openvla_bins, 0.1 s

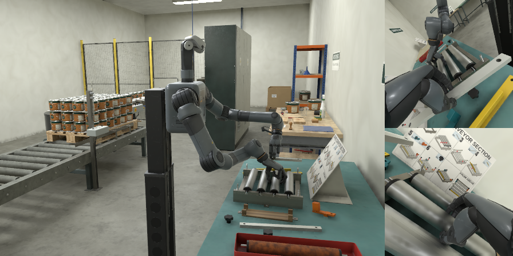R 445 284 1683, 9 98 18, 95 -3 -30, 44, tips 17 16 123, 26 77 125, 6 75 124, -14 43 56. L 486 174 1913, 0 99 13, 30 -13 95, 17, tips 17 -28 124, 25 -61 125, 6 -62 124, -14 -43 56. Base. Camera 666, -1 -98 -19

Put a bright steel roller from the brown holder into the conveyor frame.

128 128 128 128 128 128 145 128 128 128 128 127 128 128 130 128 128 128 129 128 128 128 128 128 128 4 128 128 128 128 128 128 128 128 128 128 128 128 128 128 128
